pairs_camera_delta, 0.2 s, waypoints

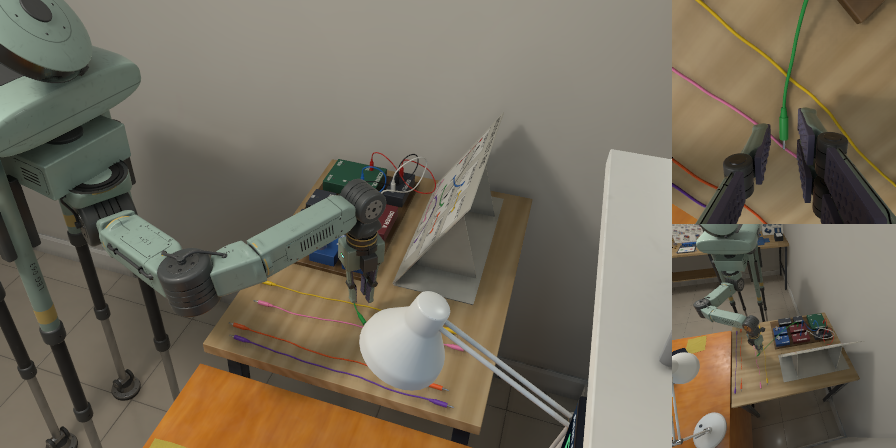R 52 149 1412, 0 79 62, 92 -24 31, 21. Base. Camera 1059, 0 -79 -61

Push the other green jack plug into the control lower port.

position x=-1 y=+24 z=+13 rotation rx=-0.1 ry=-0.9 rz=-1.0 | base forward=+0 left=+0 turn_left=+0.0
